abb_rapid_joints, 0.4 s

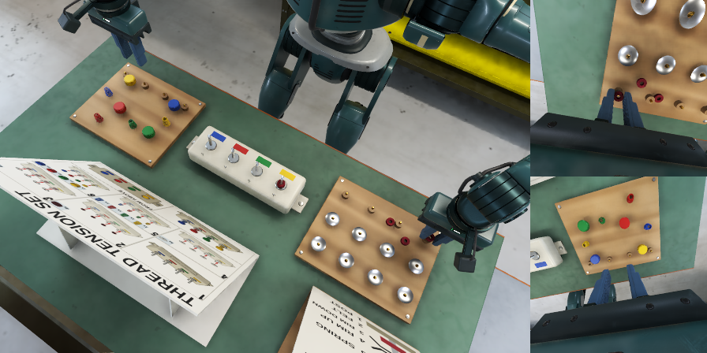R joints 122 63 -113 113 -75 90 -133, 404 -292 149, 0 0 -100, 1 -100 0, 30. L joints 114 82 -121 109 -89 83 -154, 384 421 41, -1 0 -100, 1 -100 0, 17. Torso joints 360. Base. Camera 734 225 706, -38 -21 -90, -53 85 3
T_ROB_R: MoveAbsJ [121.9,63.5,-112.7,113.3,-75.1,90.4,-133.5], vmax, fine, tool0;
T_ROB_R: g_MoveTo 29.7;
T_ROB_L: MoveAbsJ [114.4,82.0,-121.4,109.0,-89.0,82.5,-153.5], vmax, fine, tool0;
T_ROB_L: g_MoveTo 16.5;
Set_torso [359.9];
Set_base [0.0,0.0,0.0];

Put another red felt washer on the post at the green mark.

T_ROB_R: MoveAbsJ [121.8,63.5,-112.8,113.3,-75.1,90.4,-133.5], vmax, fine, tool0;
T_ROB_L: MoveAbsJ [119.2,75.6,-117.1,111.8,-82.8,89.0,-145.1], vmax, fine, tool0;
T_ROB_L: g_MoveTo 9.4;
Set_base [-0.2,-0.1,0.0];
